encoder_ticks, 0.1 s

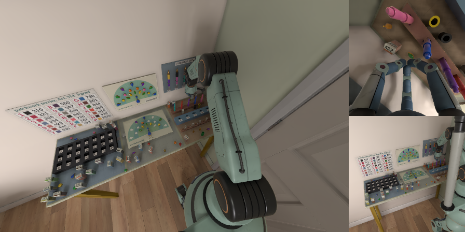R joints 17 49 77 -13 33 -111, 612 -231 868, 19 -22 -96, -23 94 -26, 4, tips 0 -10 147, 8 5 147, -8 5 146. Torso joints 290. Base. Camera 38 180 1532, 54 -25 -81, -42 -91 0
2239,2610,2923,1902,2427,781,4,0,-10,147,8,5,147,-8,5,146,290,0,0,2048

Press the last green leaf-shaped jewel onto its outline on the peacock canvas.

2245,2622,2908,1936,2435,762,3,0,-10,147,9,5,146,-8,5,146,290,0,0,2048
